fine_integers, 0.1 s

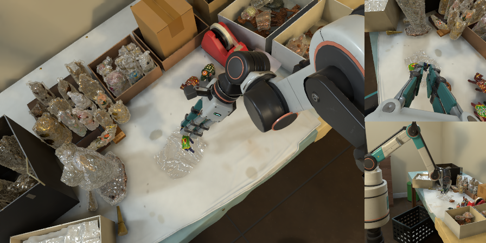R 689 28 857, 23 58 -78, 79 -58 -20, 16. Camera 301 149 1694, 44 -12 -89, -58 -79 -18
68853,2789,85685,-23602,-10881,-6634,1550

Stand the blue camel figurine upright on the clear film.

69458,4317,84449,-22422,-9129,-8585,0
